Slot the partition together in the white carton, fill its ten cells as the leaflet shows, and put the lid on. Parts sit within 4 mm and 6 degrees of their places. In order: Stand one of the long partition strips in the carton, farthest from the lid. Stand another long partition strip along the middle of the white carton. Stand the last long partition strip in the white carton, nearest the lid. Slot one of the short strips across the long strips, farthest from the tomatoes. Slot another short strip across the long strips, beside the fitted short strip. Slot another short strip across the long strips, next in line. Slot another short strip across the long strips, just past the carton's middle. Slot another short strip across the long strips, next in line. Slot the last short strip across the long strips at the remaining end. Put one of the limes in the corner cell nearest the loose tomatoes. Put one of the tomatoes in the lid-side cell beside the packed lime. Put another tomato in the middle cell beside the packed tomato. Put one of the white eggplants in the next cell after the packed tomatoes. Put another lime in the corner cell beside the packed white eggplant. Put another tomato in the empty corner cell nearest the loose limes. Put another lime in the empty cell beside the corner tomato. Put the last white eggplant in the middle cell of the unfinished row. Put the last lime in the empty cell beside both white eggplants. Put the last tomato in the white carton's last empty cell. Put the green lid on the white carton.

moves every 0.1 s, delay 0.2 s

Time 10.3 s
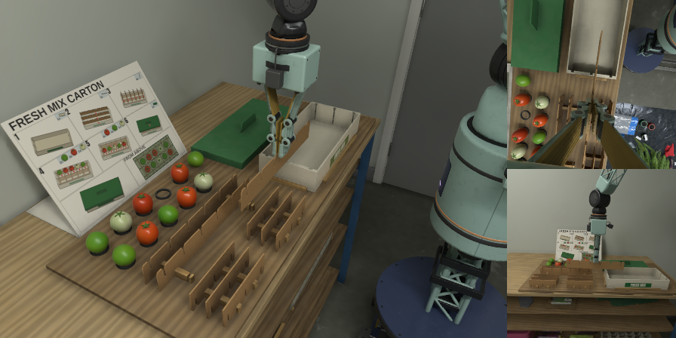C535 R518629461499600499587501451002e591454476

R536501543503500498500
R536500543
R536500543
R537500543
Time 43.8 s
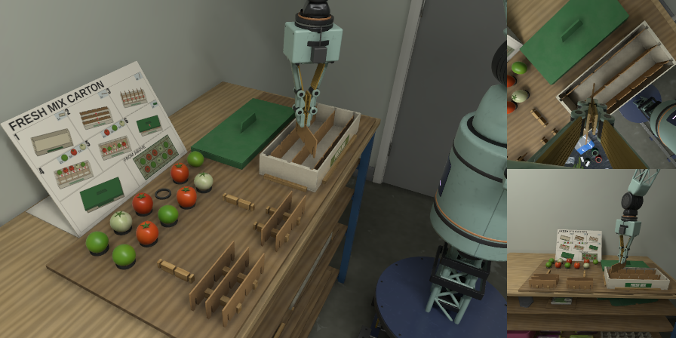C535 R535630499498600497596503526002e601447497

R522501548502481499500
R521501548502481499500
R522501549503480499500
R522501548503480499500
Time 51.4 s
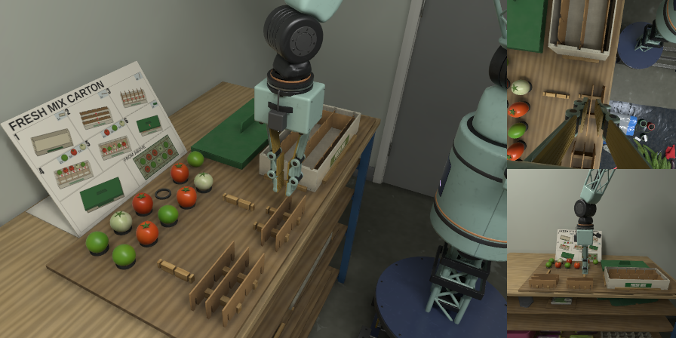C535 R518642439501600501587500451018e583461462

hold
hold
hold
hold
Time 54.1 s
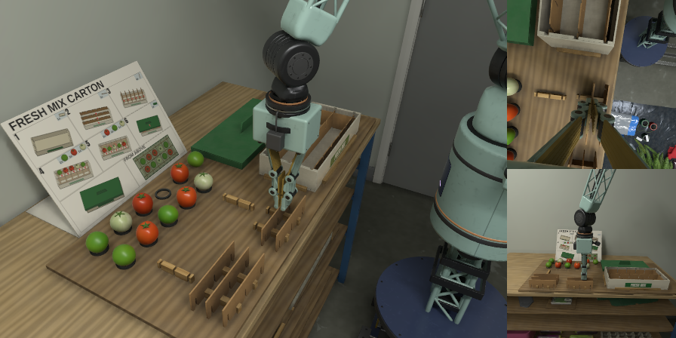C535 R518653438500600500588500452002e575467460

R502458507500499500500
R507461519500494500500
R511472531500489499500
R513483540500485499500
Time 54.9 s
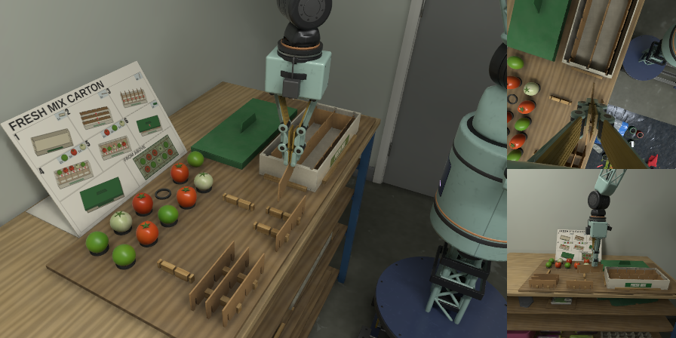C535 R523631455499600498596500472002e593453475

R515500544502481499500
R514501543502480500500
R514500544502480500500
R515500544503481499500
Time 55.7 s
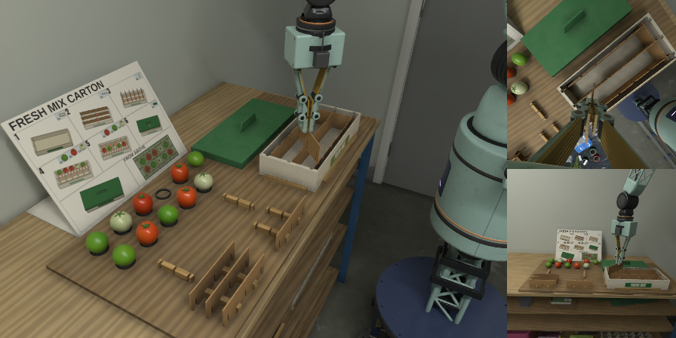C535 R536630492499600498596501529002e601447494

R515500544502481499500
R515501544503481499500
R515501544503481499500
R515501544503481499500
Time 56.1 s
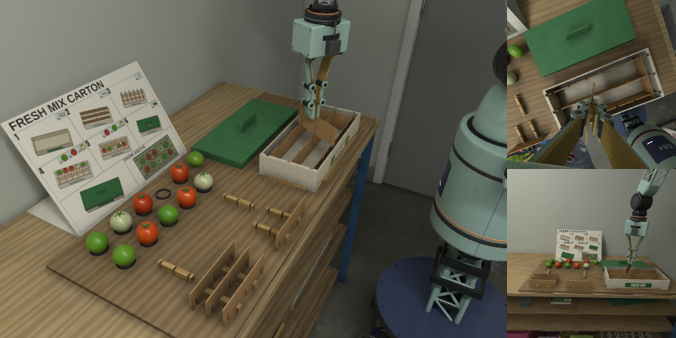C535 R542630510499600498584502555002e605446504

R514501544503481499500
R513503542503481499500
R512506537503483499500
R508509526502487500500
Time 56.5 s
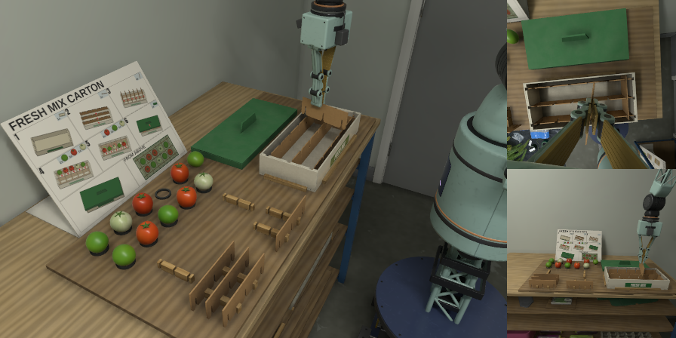C535 R548630529499600498565502576002e608445513

R504510513502492500500
R502507504
hold
R500501500
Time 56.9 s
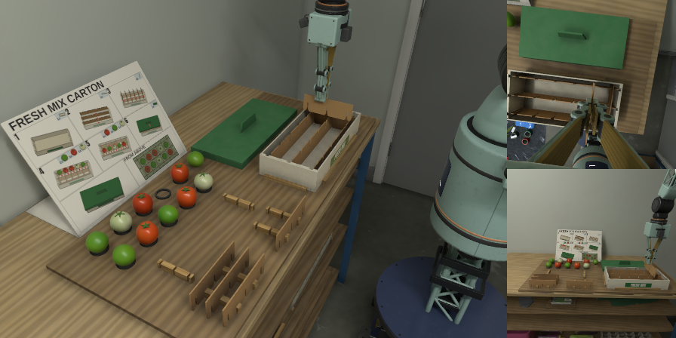C535 R552633540499600499549502587002e607446520

hold
hold
hold
hold
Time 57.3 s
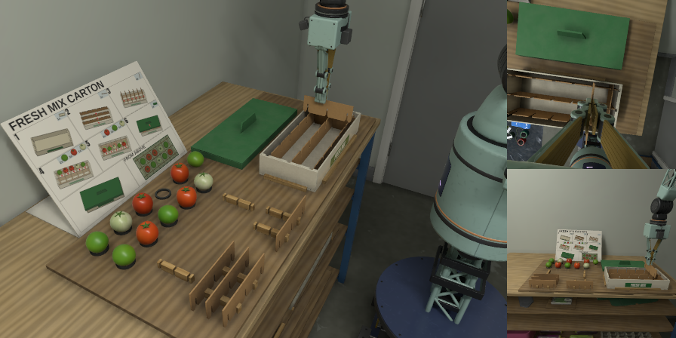C535 R552634540499600500548500588002e606447519

R500504500
R500508500
R500510500
R500511500
R500513500
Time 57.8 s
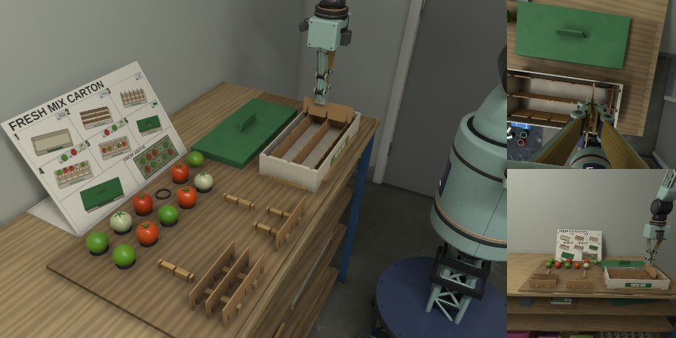C535 R552636540499600500548500588002e605448520

R500515500
R500516500
R499517500501500500500
R499518500
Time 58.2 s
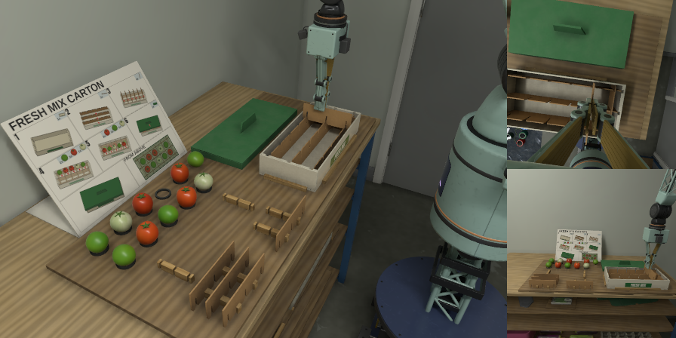C535 R552642540500600500548500588002e599450522

R500517500
R500514500
R500508500
R501503500
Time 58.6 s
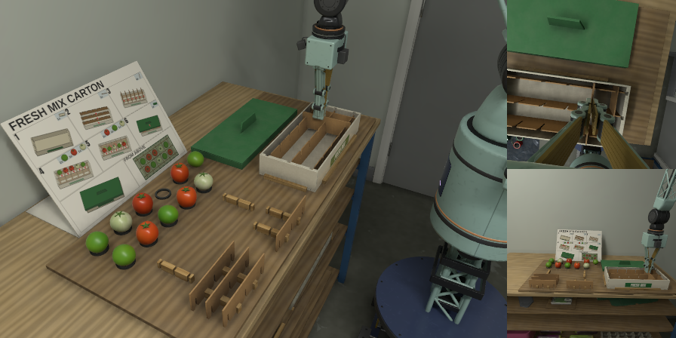C535 R552649540500600501548499588002e592455524

hold
hold
hold
hold
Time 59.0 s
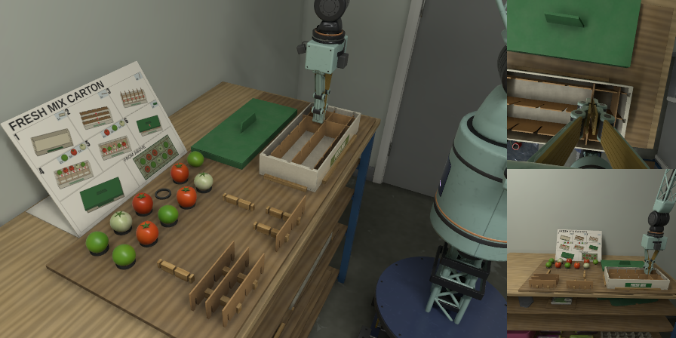C535 R552651540500600501548499588002e590456525

R500500500500500500510
R500500500500500500506
hold
hold
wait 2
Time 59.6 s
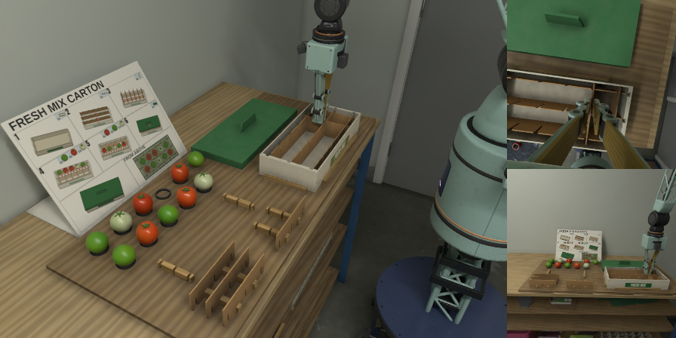C535 R552651540500600501548499588012e590456525

R500492500
R499484498500501500506
R498476490500502500500
R495476480499505500500
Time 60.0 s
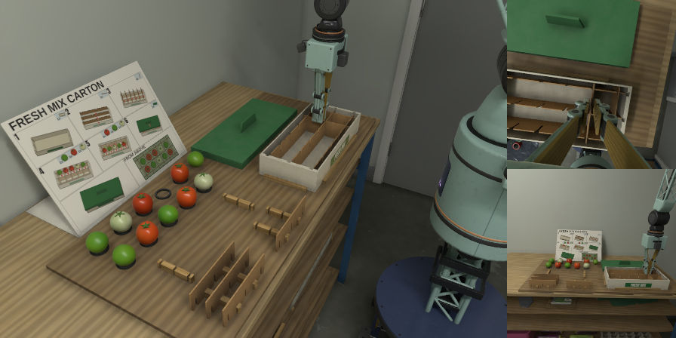C535 R552649540500600501548499588012e591455525

R492482468499511500500
R490491461500516499500
R489497457500518499500
R489499457499519500500
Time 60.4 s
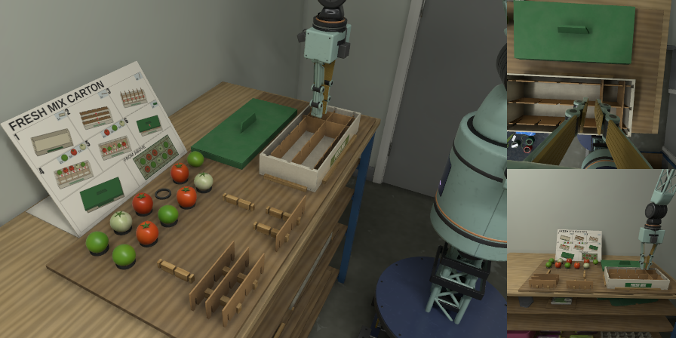C535 R549641530499600501559499581018e599450517

R489500457498519501500
R488501456498519501500
R489500457497519501500
R489500457497519500500
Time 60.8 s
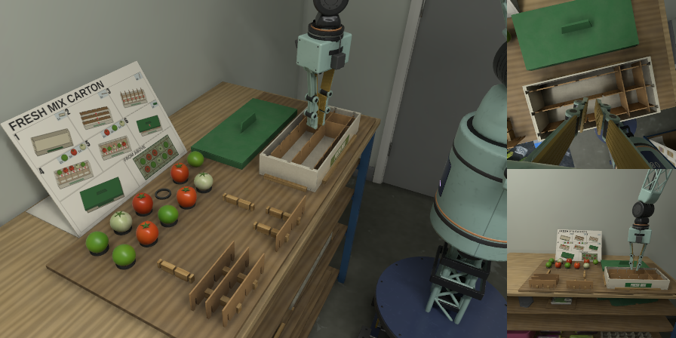C535 R545640512500600503579498562018e597450505

R490501456497519500500
R489501455498518501500
R489500456498519501500
R490500457497519500500
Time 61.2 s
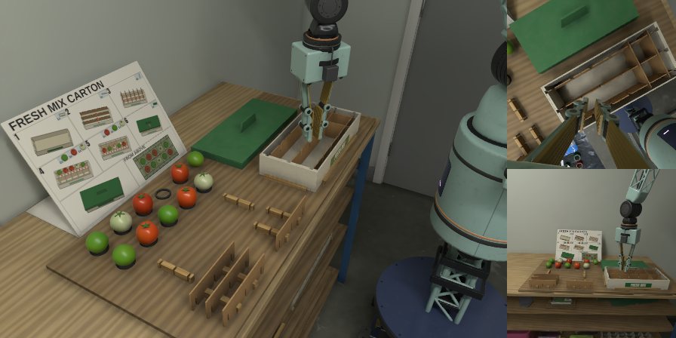C535 R540640493500600502593499537018e594450494

R489501457497519500500
R489501456498519501500
R489501456498519501500
R489501457497519500500
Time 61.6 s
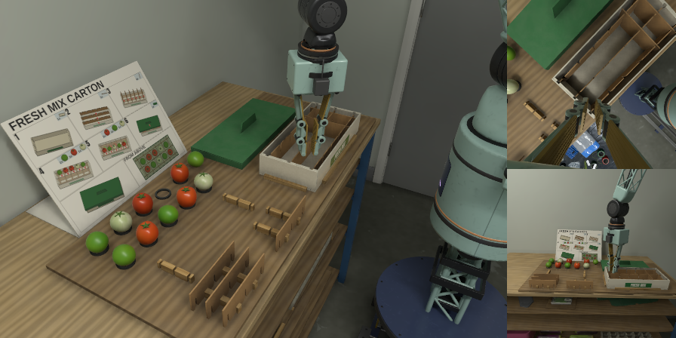C535 R535640475501600502600499509018e592452484

R489501457497519500500
R489500456498518501500
R489500456498519501500
R489501457498519500500
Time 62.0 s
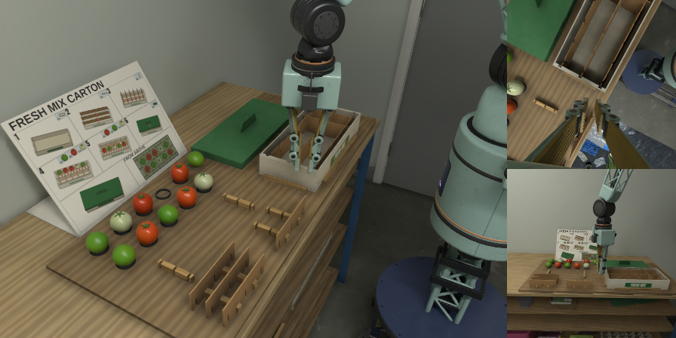C535 R531640457501600502598500481018e590455473

R489503458498517500500
R491505462498514500500
R494507474498509501500
R496509486
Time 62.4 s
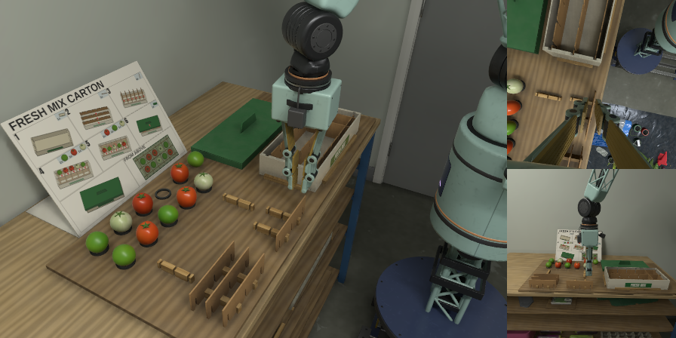C535 R526640439501600502590500456018e588458463

R498506495
hold
hold
hold
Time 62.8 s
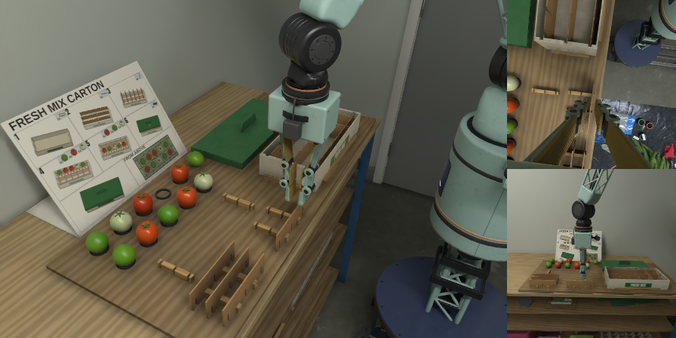C535 R525643433500600501587500452018e585461458

hold
hold
hold
R501504500
R501508501
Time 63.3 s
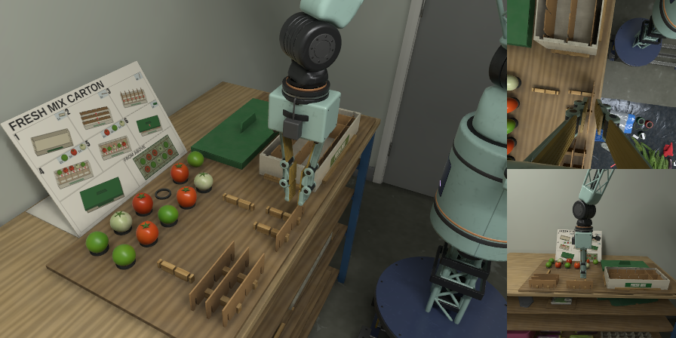C535 R525643433500600500588500452018e586460459

R501513502
R501517502
R501516501
R500513500
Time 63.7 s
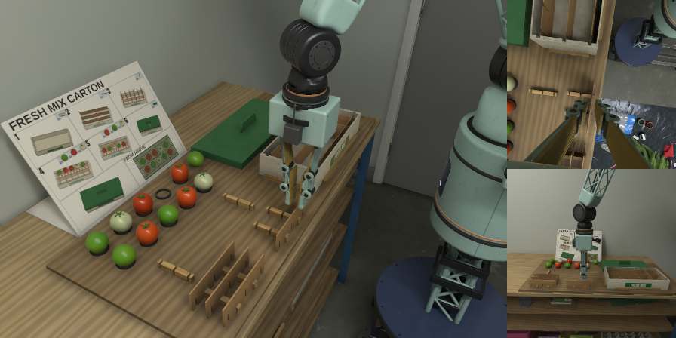C535 R525647434500600500588500452018e584462458

R500508500
R500507500
hold
hold
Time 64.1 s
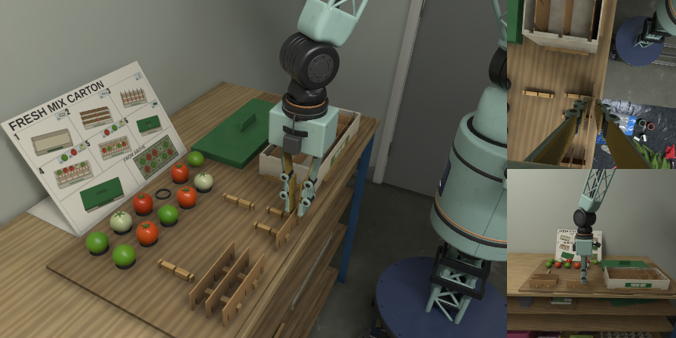C535 R525652434500600500588500452018e580465457

hold
R500500500500500500482
hold
hold
hold
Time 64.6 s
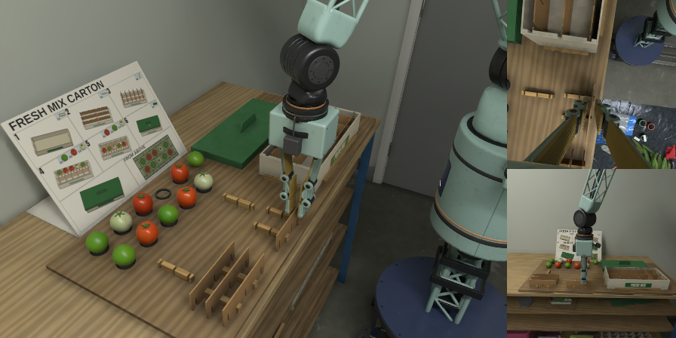C535 R526653434500600500588500452018e579465456

hold
hold
hold
hold
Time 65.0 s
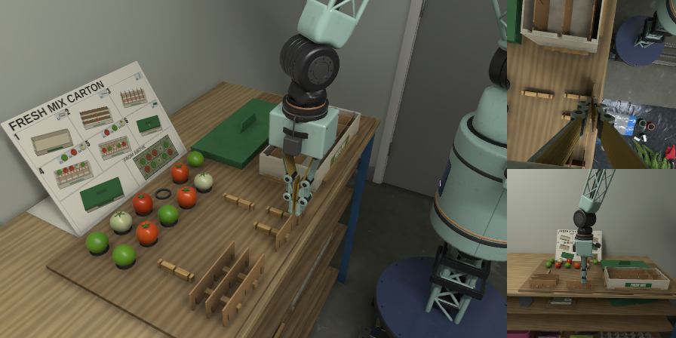C535 R526653434500600500588500452002e579465456

R500491500
R500481500
R501467503
R501459507
R504462518500495499500
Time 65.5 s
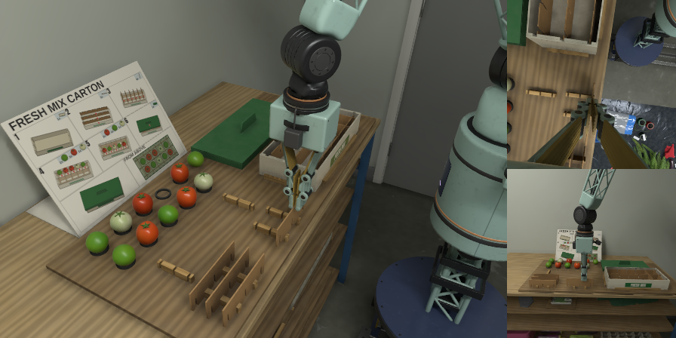C535 R526647434500600500588500452002e582463457

R506473529500490499500
R506484536500485499500
R507489538501482499500
R508494539502481499500
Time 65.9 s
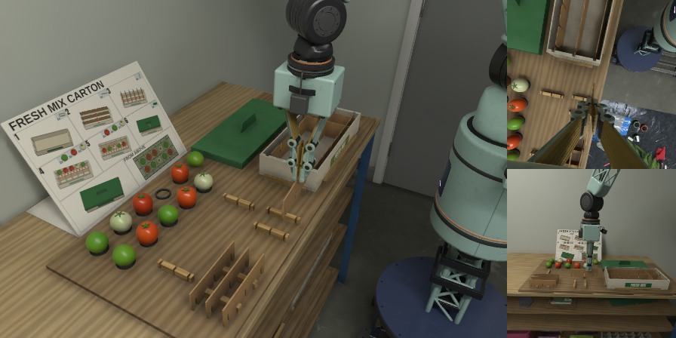C535 R527633443499600499592500461002e593454466

R508497539502481499500
R508499539502481500500
R508500539502481500500
R508500539502481500500
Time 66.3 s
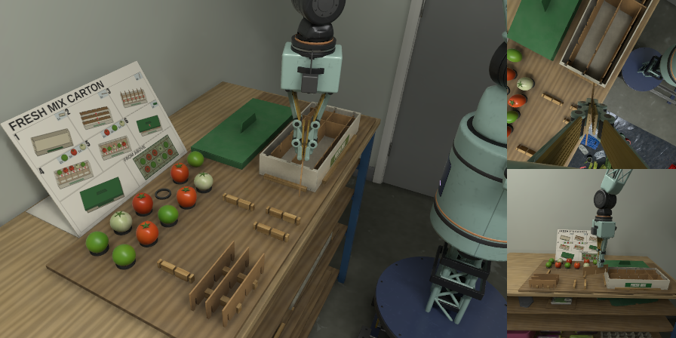C535 R530630459500600498599500488002e597450476

R507500539502481500500
R508501540502480499500
R508501540502480499500
R508501539502481500500
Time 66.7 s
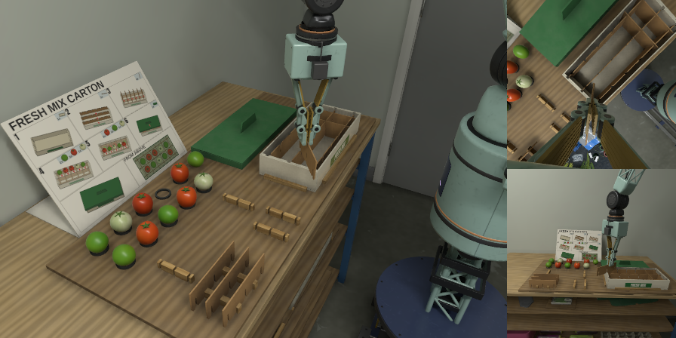C535 R534630476499600498599501517002e600448485

R508501539502481500500
R508500539502481500500
R508500540502481500500
R508501540503480500500
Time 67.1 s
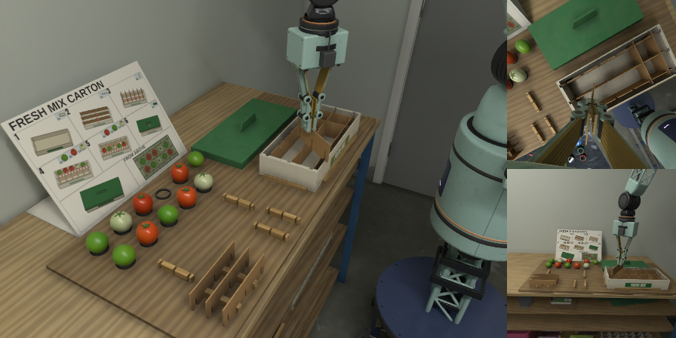C535 R537630492499600498590501544002e601447493

R508501539503480500500
R508500539503481499500
R508501539502481499500
R507504538502481499500
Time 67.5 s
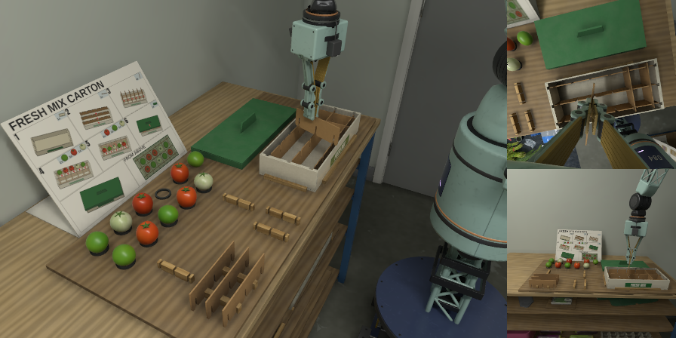C535 R540630509499600498573502568002e604446502

R506507535502482500500
R504509524502487500500
R503510512503492500500
R501507504
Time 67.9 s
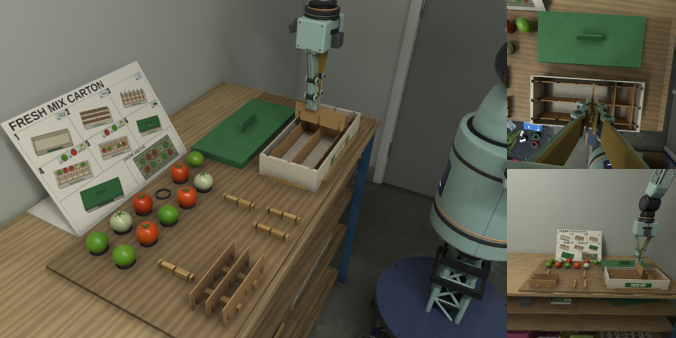C535 R543632524499600498552502585002e604447511

hold
R500501500
hold
hold
